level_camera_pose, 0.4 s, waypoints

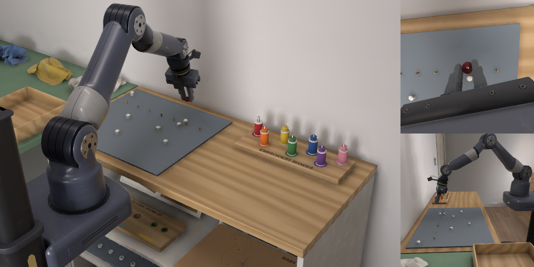R -69 901 1794, 13 95 28, 91 0 -42, 20. Base. Camera 1009, -1 51 86, 100 3 0
R483725698513595528591500458020 B500500500

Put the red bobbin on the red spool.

R517721681520595524579499439015
